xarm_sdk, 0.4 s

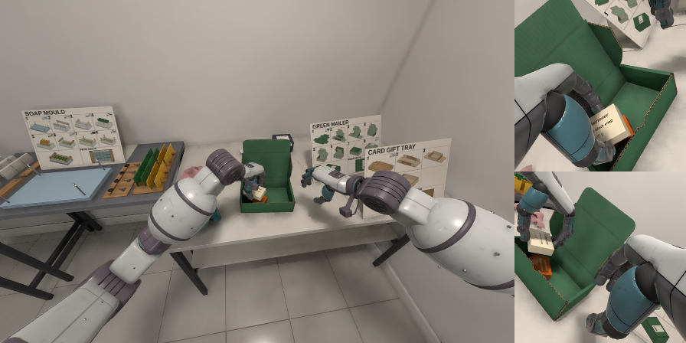R 651 -169 946, 29 17 -94, 80 49 34, 50, tips 21 22 153, 30 93 154, 6 93 154. L 688 47 898, 7 -5 -100, -90 42 -8, 49, tips 21 -23 153, 30 -92 154, 6 -92 155. Base. Head 4 42. Camera 208 5 1431, 74 5 -67, 7 -100 0
right.set_servo_cartesian([650.7, -169.1, 945.7, 160.4, 0.2, 121.3])
right.set_gripper_position(357)
right.move_thumb(21.3, 22.4, 153.0)
right.move_index(29.5, 92.8, 154.5)
right.move_middle(5.6, 92.9, 154.2)
left.set_servo_cartesian([687.5, 46.9, 898.3, -175.5, -0.8, -115.0])
left.set_gripper_position(347)
left.move_thumb(21.3, -22.9, 153.1)
left.move_index(30.0, -91.8, 154.3)
left.move_middle(6.0, -92.1, 154.7)
base.move(0.0, 0.0, 0.0)
head.move(3.9, 41.9)

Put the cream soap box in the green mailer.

right.set_servo_cartesian([650.2, -169.0, 946.2, 160.3, 0.1, 121.4])
right.set_gripper_position(356)
right.move_thumb(21.4, 21.7, 153.4)
right.move_index(29.8, 93.0, 154.6)
right.move_middle(5.7, 93.6, 154.9)
left.set_servo_cartesian([694.9, 40.3, 898.7, -175.3, -0.4, -114.6])
left.set_gripper_position(242)
left.move_thumb(22.4, -42.2, 149.2)
left.move_index(29.7, -79.8, 152.2)
left.move_middle(6.1, -85.3, 153.2)
base.move(-0.1, 0.0, 0.0)
